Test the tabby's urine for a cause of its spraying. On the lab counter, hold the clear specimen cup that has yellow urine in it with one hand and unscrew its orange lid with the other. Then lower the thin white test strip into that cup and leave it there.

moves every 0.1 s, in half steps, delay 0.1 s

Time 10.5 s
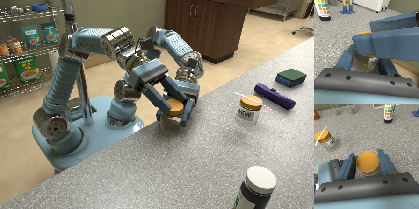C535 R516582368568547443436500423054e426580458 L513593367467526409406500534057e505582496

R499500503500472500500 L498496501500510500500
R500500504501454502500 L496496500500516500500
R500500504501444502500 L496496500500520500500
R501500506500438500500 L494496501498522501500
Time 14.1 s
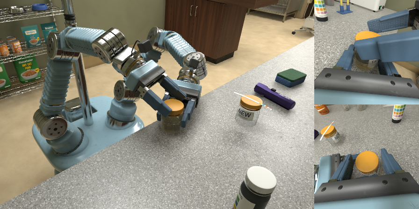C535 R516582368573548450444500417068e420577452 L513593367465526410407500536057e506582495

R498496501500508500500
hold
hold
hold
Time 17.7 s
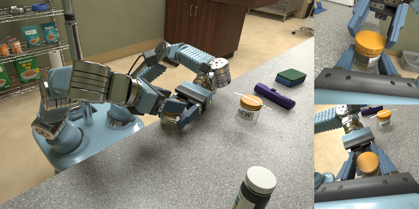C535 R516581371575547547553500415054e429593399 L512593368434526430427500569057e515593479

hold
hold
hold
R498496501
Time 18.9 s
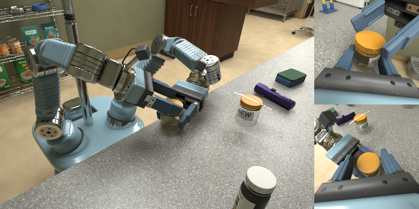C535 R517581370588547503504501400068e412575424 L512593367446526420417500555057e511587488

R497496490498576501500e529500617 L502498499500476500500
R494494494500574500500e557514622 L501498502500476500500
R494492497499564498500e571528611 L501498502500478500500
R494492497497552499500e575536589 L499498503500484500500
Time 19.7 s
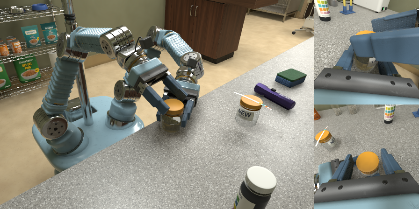C535 R516581368568547443436500423068e424579457 L513593367468526409406500533057e505582496

hold
R497496502500500500460
R497496502500500500460
R498496501500500500460
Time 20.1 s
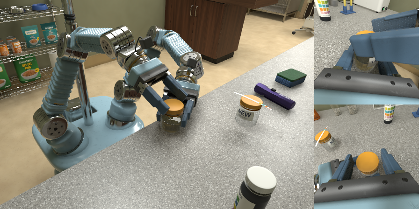C535 R516581368568547443436500423064e424579457 L513593367468526409406500533057e505582496

R497498499500500500490
R498498501500494500490 L497498499500502500500
R498498501500480500490 L496498500499508498500
R501498502500464500500 L496498500499512498500
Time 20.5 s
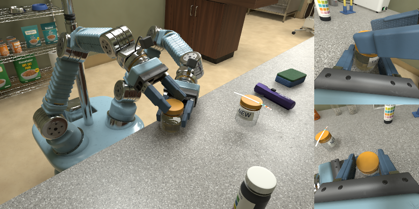C535 R516581368569547445438500422054e422578455 L513593367467526409406500534057e505582496

R501498502500452500500 L496498500500518500500
R502500503500444500500 L496498500500520500500
R501498506500440500500 L496498500499520498500
R501498506500440500500 L494498501499520498500
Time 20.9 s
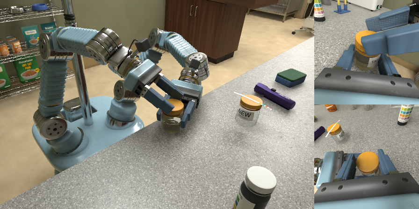C535 R517581369581547466461500408054e413574442 L513593367459526413409499542057e508584493

R499498507500440500500 L494498501498522501500
R500496509498440501500 L494496501498522501500
R500496509499440498500 L494496501497522499500
R500496509499440498500 L494498501497522499500
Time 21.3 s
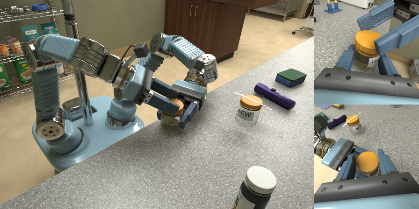C535 R517581370588547500500500400054e411575425 L513593367448526419416499554057e511587488

R499496510499440498500 L494498501499522498500
R499496510500442500500 L495498503500520500500
R499494507502450499500 L495498503500518500500
R498494505502462499500 L495498503500514500500
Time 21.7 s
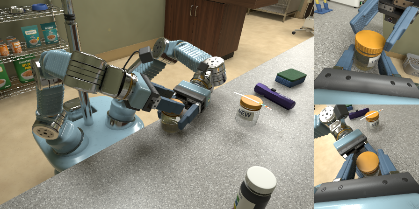C535 R516580371581548533538500407054e422584409 L512593368438526426423500564057e514591482

R497488504 L496498500
R497486504
R497488504
hold
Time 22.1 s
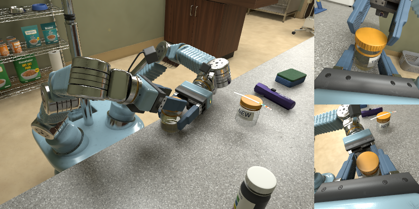C535 R516578371575547547553500415054e431595396 L512593368434526430427500569057e515593479

hold
hold
hold
hold
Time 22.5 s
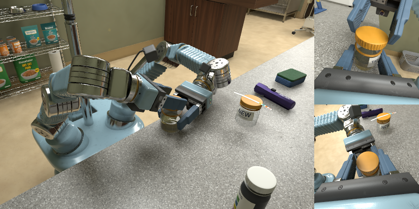C535 R516578371575547547553500415054e431596395 L512593368433526430427500569057e515593479

hold
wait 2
Re498510485
hold
R497494499
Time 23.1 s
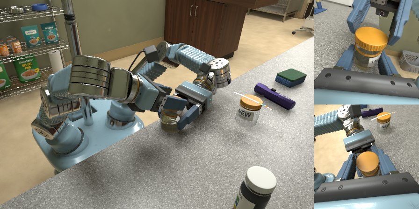C535 R516578372575547547553501415054e431596395 L512593368433526430427500569057e515593479

R495484498500504500500
R490474494499510498500e496500493
R479472479499522498500e450448526
R470482466500534500500e410414552
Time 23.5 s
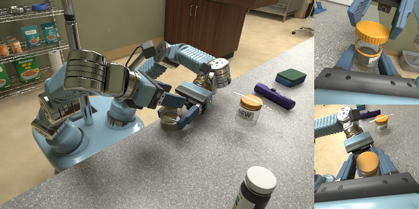C535 R515575370577547544549500413054e431599392 L512593368433526430428500569057e515593479

R456492454498546501500 L498498501500494500500
R450498448498552501500 L498498501500488500500
R446508443498554501500 L500498500500480500500
R447520442500554500500 L502498499500474500500
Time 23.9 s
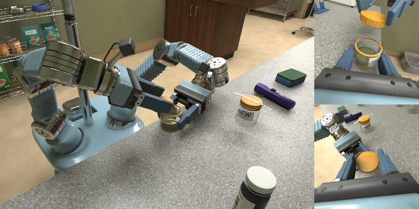C535 R508574362586547519522500402054e413583403 L512593368437526427424500565057e514592481

R451550449500546500500 L502498499500470500500
R460580461500536500500 L502498499500468500500
R476590477 L502498499500468500500
R487580489 L503498501500470500500
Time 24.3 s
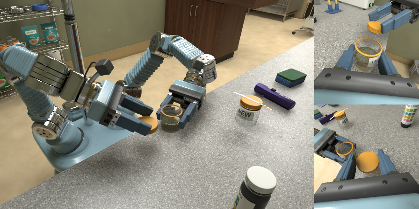C535 R500586353589546495494500400054e395577411 L512593367452526416413500549057e510586489

R495556498499502503500 L503498501500474500500
R496536500 L501498502500480500500
R498518501 L499498503500488500500
hold
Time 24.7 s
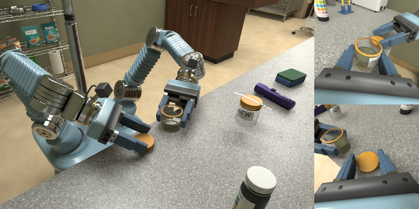C535 R499597352588547493493500400054e390576412 L513593367467526409406500534057e505582496

L498498501
hold
hold
hold
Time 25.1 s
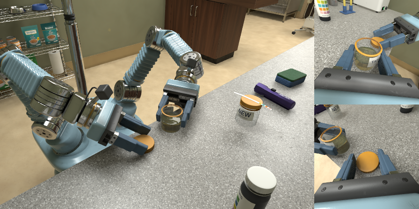C535 R499597352588547494493500400054e391576412 L513593367468526409406500533057e505582496

hold
R501498502
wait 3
R499498503500500500524
hold
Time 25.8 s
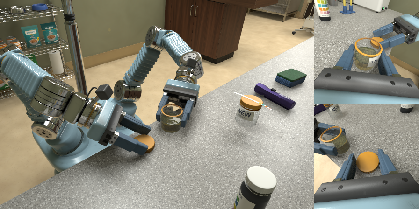C535 R499597352588547494493500400057e391576412 L513593367468526409406500533057e505582496

hold
hold
R495486503
R486468503
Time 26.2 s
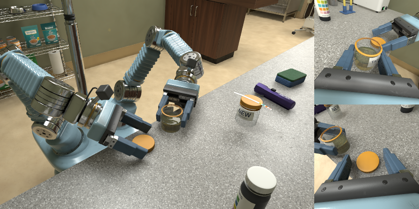C535 R499597352588547494493500400078e391576412 L513593367468526409406500533057e505582496

R488446511500502500500
R503426530499506498500
R527418552499508498500
R542420568500510500500
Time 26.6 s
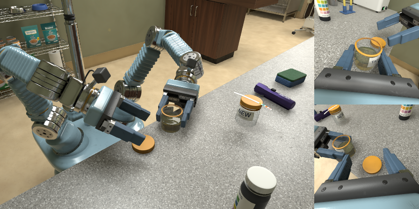C535 R499584357588547491490500401078e390576414 L513593367468526409406500533057e505582496

R558444571500512500500
R569476569500512500500
R569504553500510500500
R558522525
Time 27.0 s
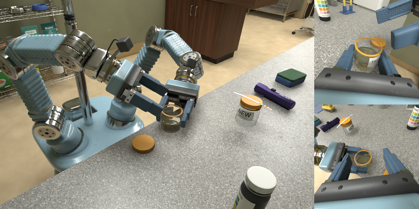C535 R512578369587548484482500402078e396575418 L513593367468526409406500533057e505582496

R537522505
R517514497
hold
hold
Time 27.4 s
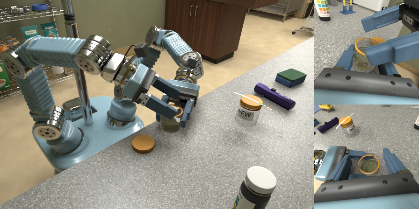C535 R517582369587547484482500402078e399575418 L513593367468526409406500533057e505582496

hold
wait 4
R498496501499500498460 L498498501500500500527
R498496501499500498460
R499496503500500500460
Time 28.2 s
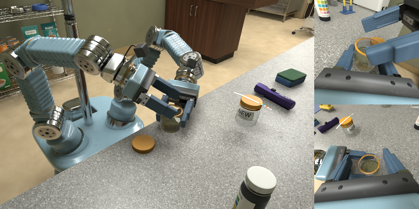C535 R517582369587547484482500402063e399575418 L513594367468526409406500533067e505582496

R499496503500500500460
R499496503500500500490
R497496502500500500490
R499492498500500500490 L502496512
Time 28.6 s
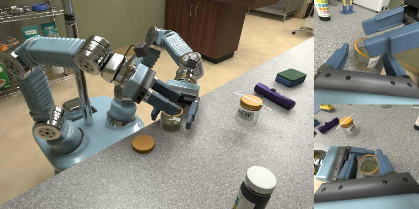C535 R517582370587547484482500402048e399575418 L513594367468526409406500533084e505582496

R506480490 L509494532
R516474475 L521492557
R528478455 L535490583
R537486436 L548486599
